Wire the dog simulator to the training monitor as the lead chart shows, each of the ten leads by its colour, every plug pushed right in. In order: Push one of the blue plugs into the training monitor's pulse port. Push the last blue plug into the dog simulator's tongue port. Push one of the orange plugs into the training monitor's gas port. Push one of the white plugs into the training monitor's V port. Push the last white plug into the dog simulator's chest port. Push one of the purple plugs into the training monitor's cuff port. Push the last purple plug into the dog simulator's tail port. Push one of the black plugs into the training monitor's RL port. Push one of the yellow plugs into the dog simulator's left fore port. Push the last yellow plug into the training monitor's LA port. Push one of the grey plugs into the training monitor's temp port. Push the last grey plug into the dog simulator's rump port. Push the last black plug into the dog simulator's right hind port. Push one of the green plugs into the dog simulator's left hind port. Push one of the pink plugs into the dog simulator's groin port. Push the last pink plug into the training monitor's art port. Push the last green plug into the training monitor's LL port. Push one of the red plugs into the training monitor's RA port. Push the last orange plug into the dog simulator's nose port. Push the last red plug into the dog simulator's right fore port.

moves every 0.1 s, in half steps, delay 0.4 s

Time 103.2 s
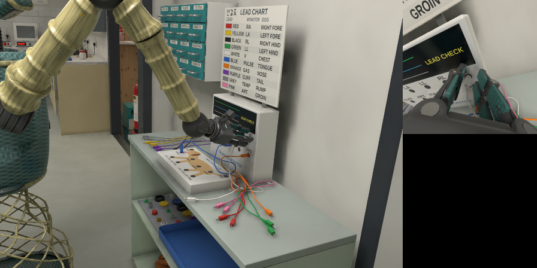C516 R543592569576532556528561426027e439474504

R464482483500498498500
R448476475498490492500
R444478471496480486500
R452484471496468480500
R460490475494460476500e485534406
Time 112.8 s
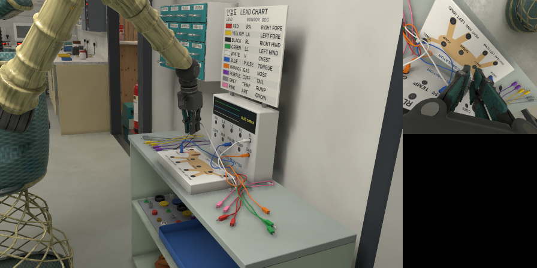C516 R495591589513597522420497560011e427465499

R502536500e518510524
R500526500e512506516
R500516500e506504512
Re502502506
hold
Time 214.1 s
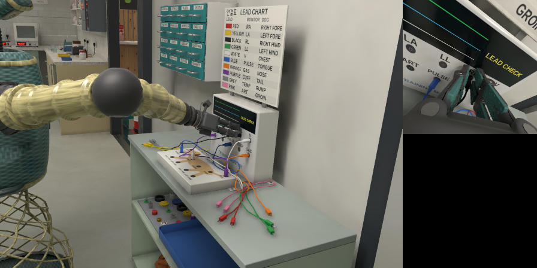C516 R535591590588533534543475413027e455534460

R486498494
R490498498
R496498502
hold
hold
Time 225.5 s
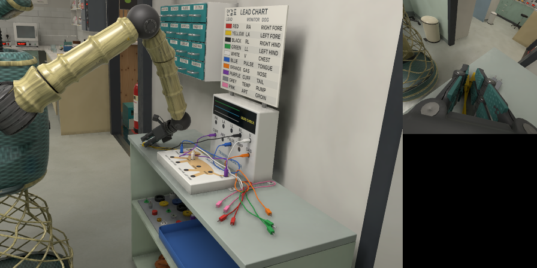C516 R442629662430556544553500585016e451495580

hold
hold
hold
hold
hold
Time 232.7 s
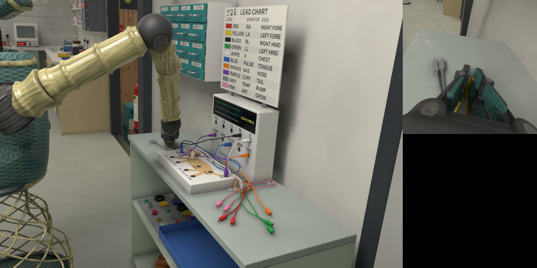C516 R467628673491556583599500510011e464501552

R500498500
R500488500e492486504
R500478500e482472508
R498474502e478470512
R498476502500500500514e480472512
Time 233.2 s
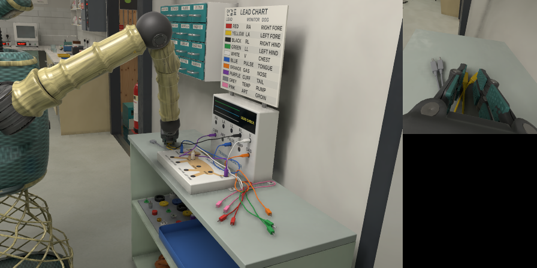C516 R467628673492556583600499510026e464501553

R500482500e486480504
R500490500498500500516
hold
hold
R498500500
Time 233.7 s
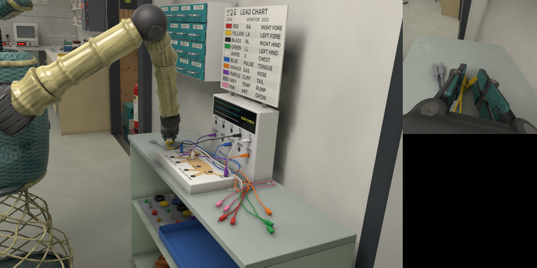C516 R467623673492556583600499510029e459495555

hold
hold
R500500500500500500476
R498500504500498500500
R494502508500496502500
R494504510500496502500
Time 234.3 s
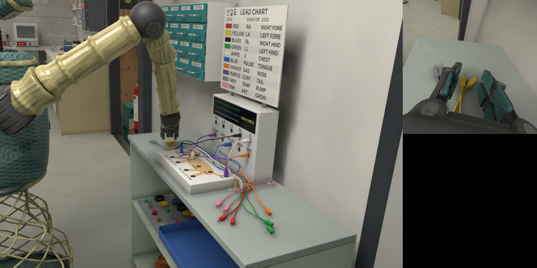C516 R467622673492556582600499510045e458493555

R496502510502496500500
R494502510502494500500
R494502510500494500500
R494502510500496500500
R494502510500496500500
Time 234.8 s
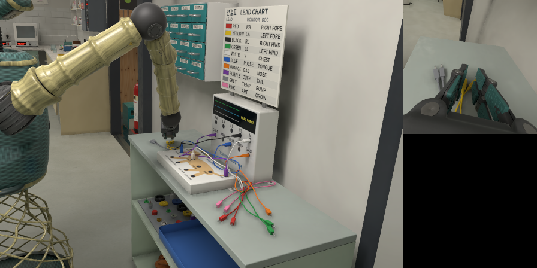C516 R466623675489556582599500513021e459495556

R494504510500494500500
R496504510500494500500
R496502510500496500500
R494502510500496500500
R494502510500496500500
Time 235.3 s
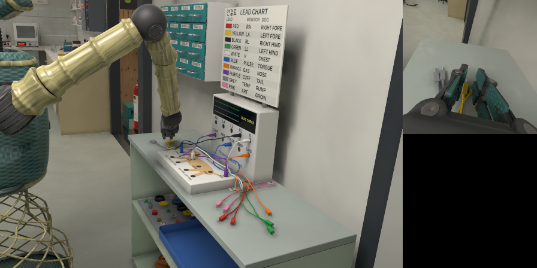C516 R464623677485556582598500518021e459495559

R494502510500496500500
R494502510500494500500
R494502510500494500500e500504512
R496502508
hold
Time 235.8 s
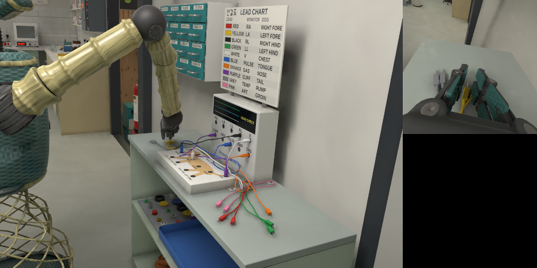C516 R463624680481556581598500522021e458496563

R500502500
R500506502
R500508502
R500510500
R498510500
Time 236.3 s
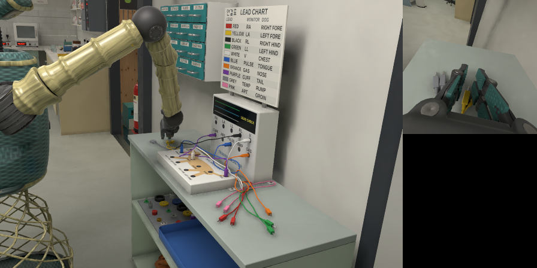C516 R462625682479556580597500525021e458496565

R498510500
R500508500
R500498500
hold
hold
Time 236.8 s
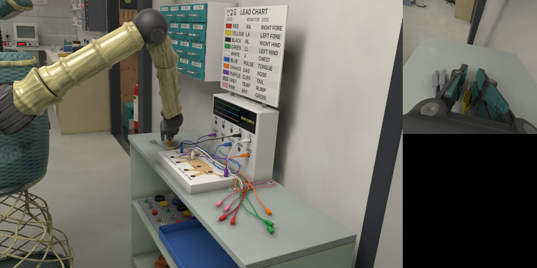C516 R462627682479556581597500525021e459498565

hold
hold
hold
R500500500500500500479
hold
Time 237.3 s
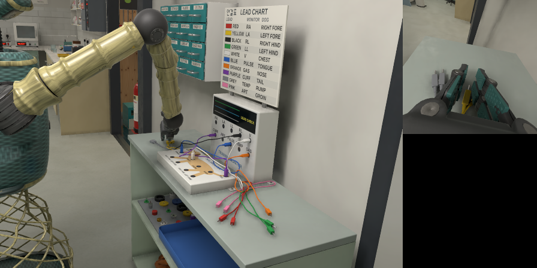C516 R462627682479556580597500525021e459498566

hold
hold
hold
hold
hold
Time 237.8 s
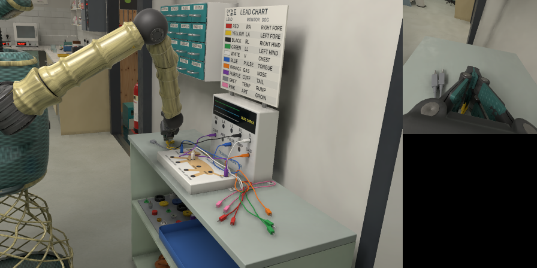C516 R462627682479556580597500525000e459498565

hold
hold
R500502500
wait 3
R498500500500500500526
R498498500
hold
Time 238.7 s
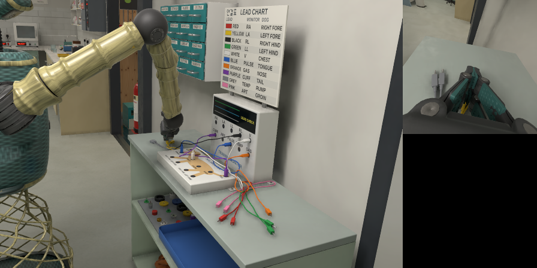C516 R462627682479556581597500525000e459498565

hold
hold
hold
hold
R502498506492500498491
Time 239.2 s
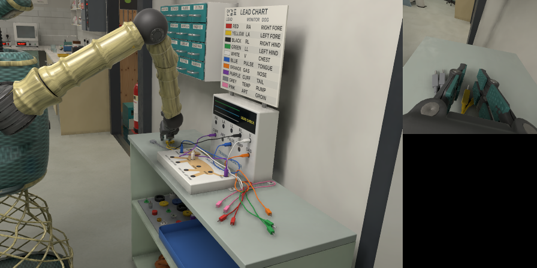C516 R462627682479556581597500525026e459498565

R502498510482502496500
R498496514478502494500
R498496514478502494500
R502498510478504494500
R500498510480504496500
R498498508488502498500
R500500502496500498500
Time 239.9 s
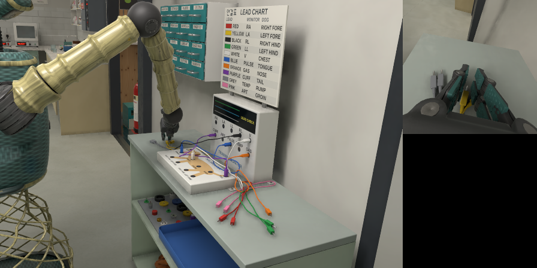C516 R462626684482566573597500524017e447489579

hold
R500498500
hold
R496504502
R496508502
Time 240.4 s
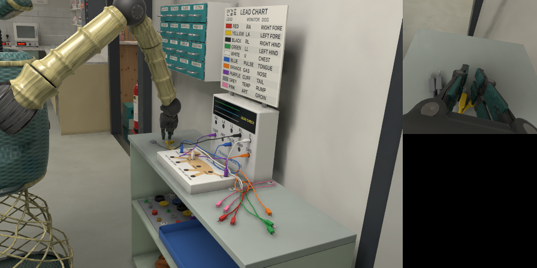C516 R463626685485574565598500522017e438484589

R498510502
R500508500
R500508500
R500508500
R500510500
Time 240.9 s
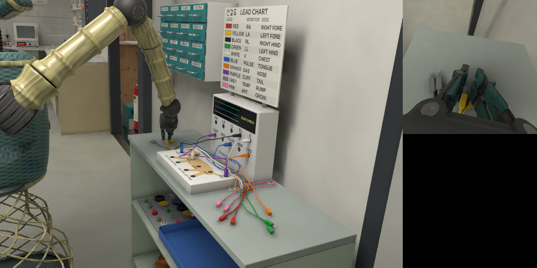C516 R462627686485574565597500522017e438485589

R500510500
R500500500
hold
hold
hold
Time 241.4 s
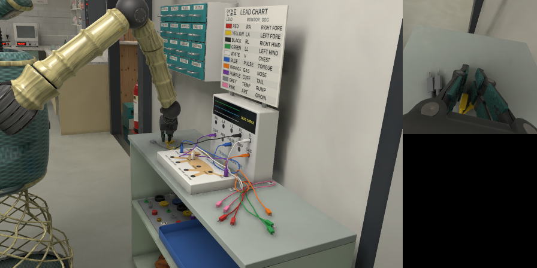C516 R462629686485574565597500522017e440487589

hold
hold
R498500500500500500483
hold
R500500500
hold
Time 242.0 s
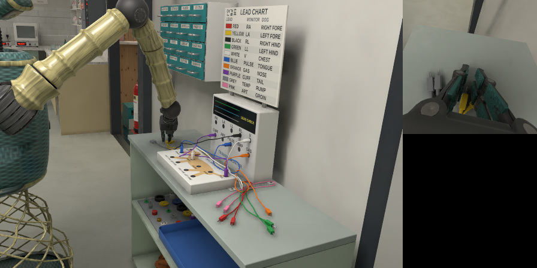C516 R462629686485574565597500522017e440486589

hold
hold
R496498500500512498500
R494498498500524498500
R494496496500526500500e514498470
R494496496500524502500e478482512
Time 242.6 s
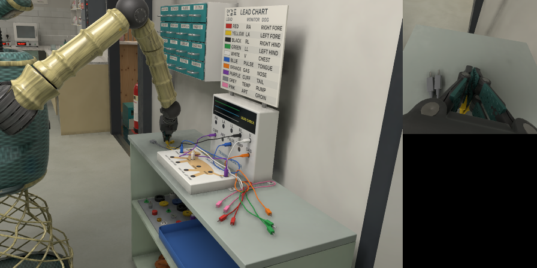C516 R462629686485574565597500522002e440487589

R490498500498524500500
R492498500498524498500
R496500498500516498500
R500502500500506500519e465492531
R502502498500502500500e486498514
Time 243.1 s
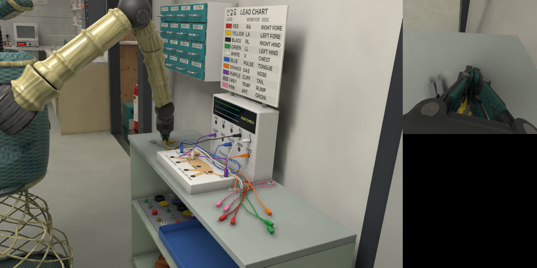C516 R461629685499574567600500502002e438484587

R500500500e496500506
Re498500502
R498500500
R498498492508500500500
R498494482518500500500
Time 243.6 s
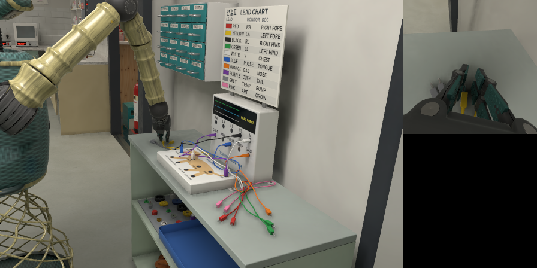C516 R460629685506575566600500492025e429481596

R498494478522500498500
R498494478524500496500
R498494480524500498500e500508512
R498494478522500498500e496510520
R498494478522500498500e506514512
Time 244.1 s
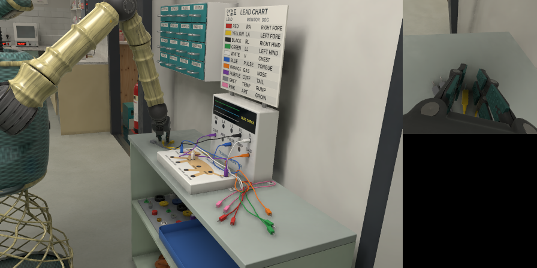C516 R460628682506568573600500492025e427480597

R498496480522500498500
R498496478524500498500e522522502
R500494478522500498505e510522516
R498496488514500498500e502514514
Re502508506
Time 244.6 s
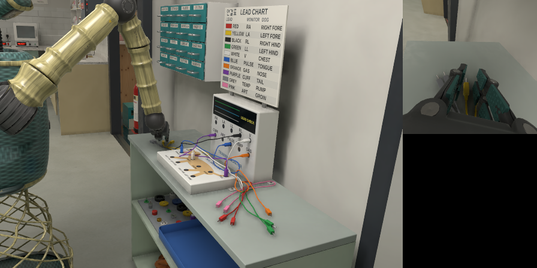C516 R459626676507551586600500492025e429483599

hold
hold
R498500500
hold
hold
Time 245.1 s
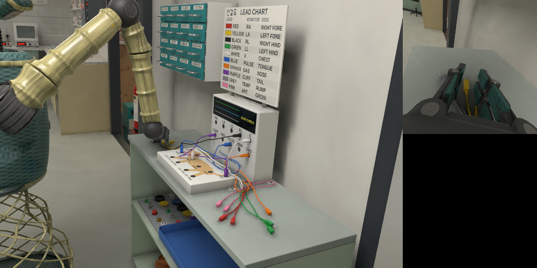C516 R459625673508540591600500491030e430486601

R500500500500498500493
R500502502502492500500
R500502502502484500500
R502504500502480500500
R502504500502482500500
R500506500502488500500
R500508500
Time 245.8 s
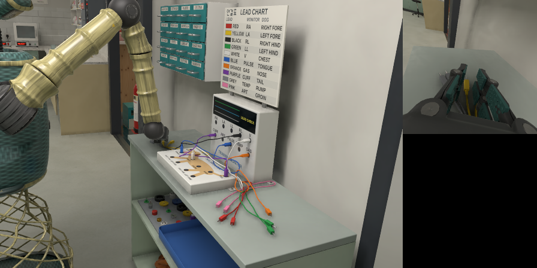C516 R459626673504539592600500496023e432487601

R500510500
R500510500
R500512500
R498512500
R498512500
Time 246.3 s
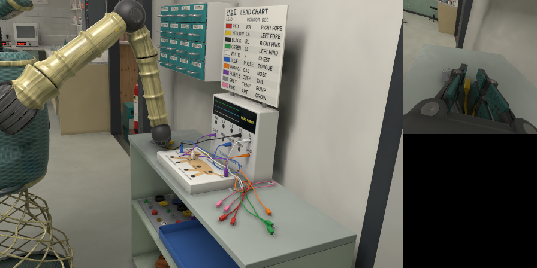C516 R459627673494537593600500507023e435490600

R500500500
hold
hold
hold
hold
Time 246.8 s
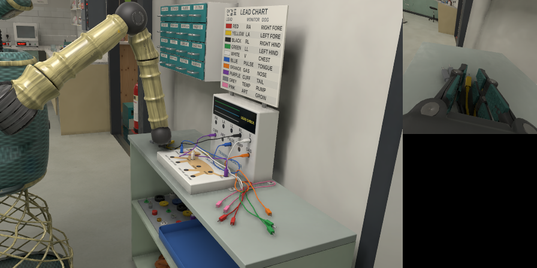C516 R459629673494537593600500507023e437492600

hold
R498500502500500500477
hold
hold
hold
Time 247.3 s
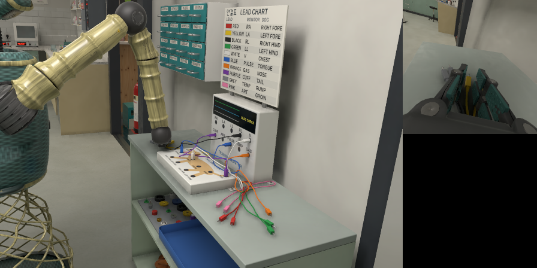C516 R459629673494537593600500507023e436492600

hold
hold
R488482496
R476464492500502502500
R470446478496512508500
R477438462492522514500
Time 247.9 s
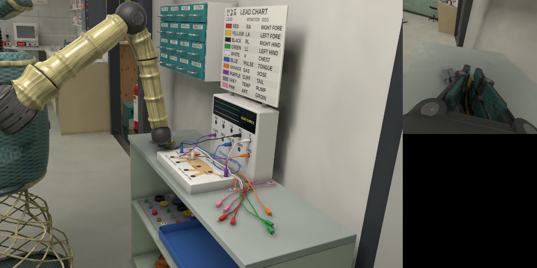C516 R459629673494537593600500507011e436492601

R497444450490532520500e455426449
R519456446488538526500e465436443
R529456448488540528500e461436443
R527450454488540528500
R525446456488540528500
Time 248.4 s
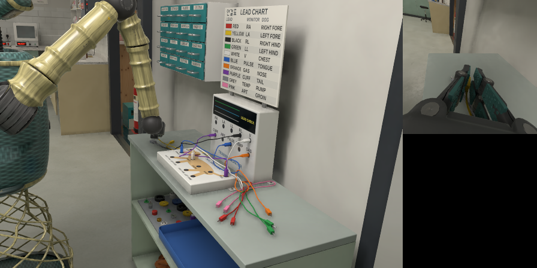C516 R454616665505542591599510490011e425476593

R527444456488542530500
R527444458490540530500
R527444458492540530500e465452411
R527444458492540530500e474460402
R525444456492540530500e480468396
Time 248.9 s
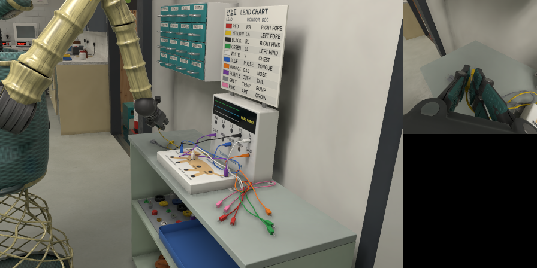C516 R462602652524556579582532452011e413459576

R525446456492540530500
R527448456494540532500
R527450452494538532500
R529454446494538532500
R529460442495540532500
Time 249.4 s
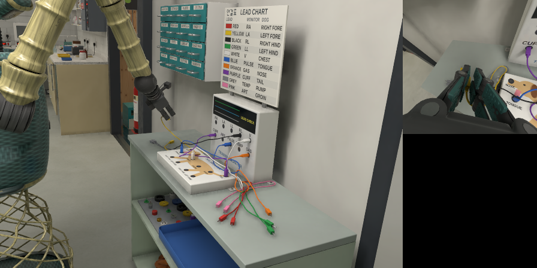C516 R469587640533570563545547424011e406448549

R525468440495538532500
R527478434496538532500
R527492430495538534500
R525506430495538534500e511512462
R521518430495538534500e512510476
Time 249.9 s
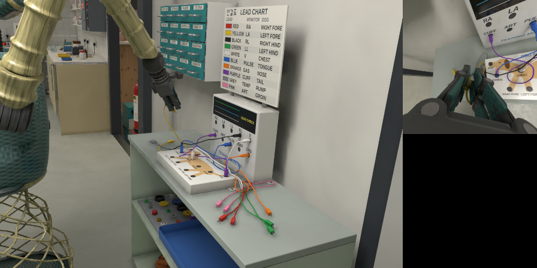C516 R476576626531582549503550414011e408449526

R519530434495538534500
R517540436497536534500
R515548438497536534500
R513550438497536536500
R509552442497536536500
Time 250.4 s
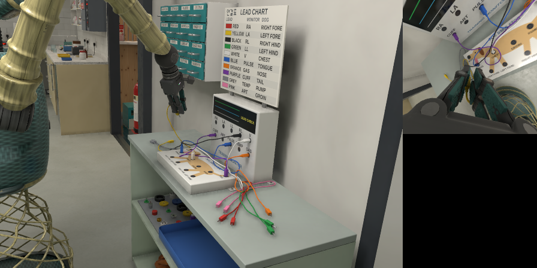C516 R482576607517591537457541419011e411452511

R509556446497536536500
R507566456497532534500
R502572468500528532500
R500570486500520520500
R498560500500510510500e538526521
